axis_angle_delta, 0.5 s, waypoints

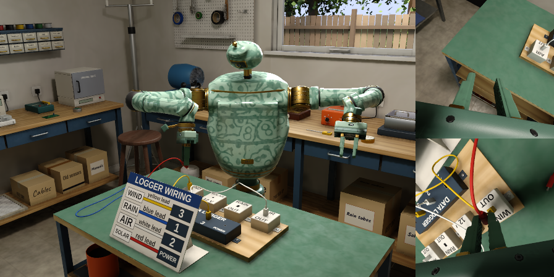R 486 -235 1052, 32 -1 -95, -85 -45 -28, 12. L 520 364 1106, 67 -19 -71, -27 -96 1, 32. Base. Camera 1916 20 1603, -95 -11 -30, -11 99 -3

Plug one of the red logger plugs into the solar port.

right position: 5.9 10.7 -2.0; rotation: -0.91 -0.30 0.28 35.6; gripper: 0.0
left position: 0.0 0.1 0.0; rotation: -0.35 0.06 0.94 0.7
base: 0.0 0.0 0.0
